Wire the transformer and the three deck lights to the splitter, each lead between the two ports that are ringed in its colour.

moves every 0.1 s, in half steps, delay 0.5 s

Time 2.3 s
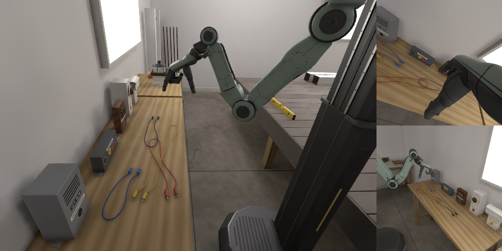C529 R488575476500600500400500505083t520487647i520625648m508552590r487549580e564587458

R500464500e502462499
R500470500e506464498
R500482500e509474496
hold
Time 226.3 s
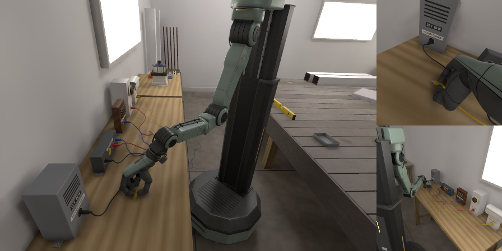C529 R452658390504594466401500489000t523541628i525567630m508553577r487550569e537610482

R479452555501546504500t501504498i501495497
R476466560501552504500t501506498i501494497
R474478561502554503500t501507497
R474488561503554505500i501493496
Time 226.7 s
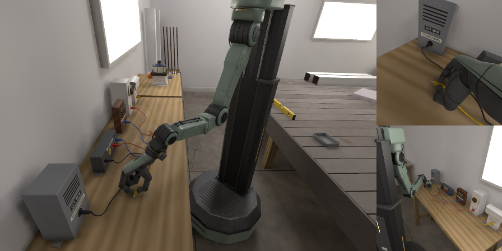C529 R451652392502594466400500494000t522542628i525567631m508554575r487552567e537610482

R473490560503554505500t502508497i502492496
R474496561503554505500
R474498561505554504500t502509497i502491496
R474500561505554504500
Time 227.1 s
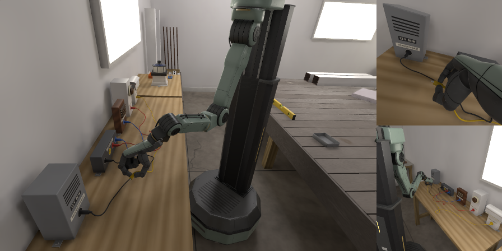C529 R446642406486594468405497532000t522541628i525567631m508554576r487552567e538610482

R473504560504554502500
R473508560506554501500
R474510561507554503500
R474516558506552501500
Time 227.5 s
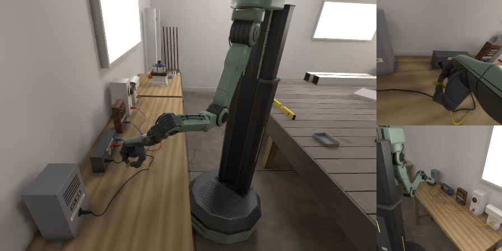C529 R440641418473594477423493563000t522542628i526567631m508554576r487552567e535608479

R473522557506550501500
R478522549506544501500
R484520537504534499500
R490512521502520499500
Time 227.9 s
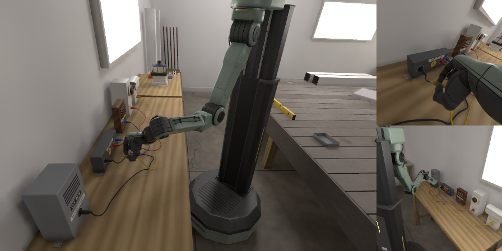C529 R434642432465593492454490588000t522542628i526567631m508554576r487552567e528604474

hold
Rt502505498i500494497
Rt502504499i500496498
hold
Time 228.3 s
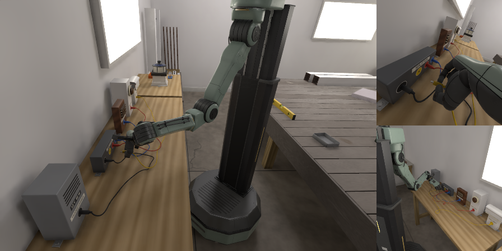C529 R429647445464593510490486599000t522542628i526567631m508554576r487552567e519597469

Rm500499501r500500501
hold
hold
hold
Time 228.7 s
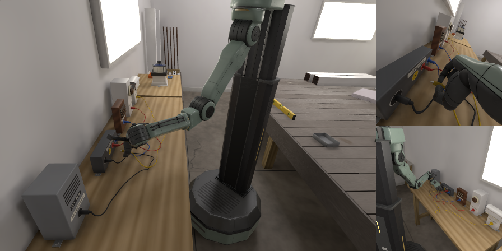C529 R429648447465593511494486599000t522542628i525567631m508555576r487552567e517596469

hold
hold
R484500498501498497500
R467502498499496496500
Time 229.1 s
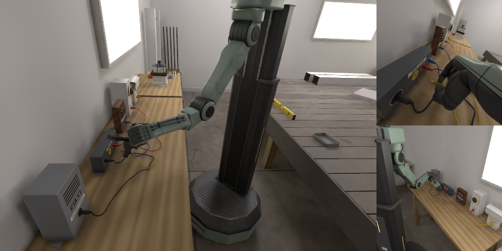C529 R429648446465593511493486599000t523541629i525567631m508554576r487552568e517596469

R459502497499494496500
R459502497501494494500t502506497i501495496
R464498498t502507497i501494496
R473498496t502508496i501493496r500500499
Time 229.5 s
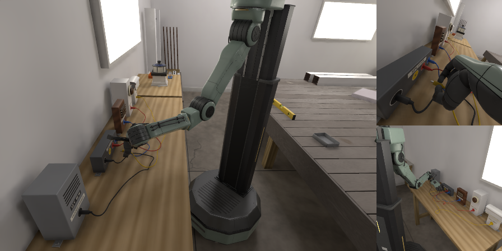C529 R428648446465593511493486599000t523541629i525567631m508554576r487552568e516595469

R482500498t501507497i501494497m500501499
R487500499t501504498i500496498
R490498500
R493500500m500500501r500500501
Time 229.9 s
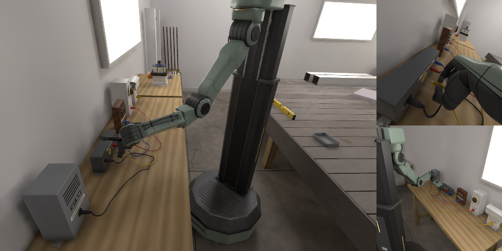C529 R420648446469594510489486598000t523541629i525567631m508554576r487552568e509589466

R494500499
R494500499t501505498i501495497
R494500499t501506498i501494497
Rt501507498i501493497m500500499r500500499
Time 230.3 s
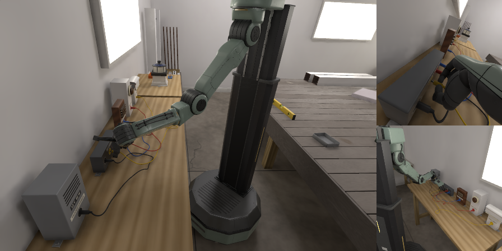C529 R416648445469594510489486598000t523541628i525567631m508554576r487552567e506586464

Rt502508497i502492496
Ri502491495
Rt502508496
hold
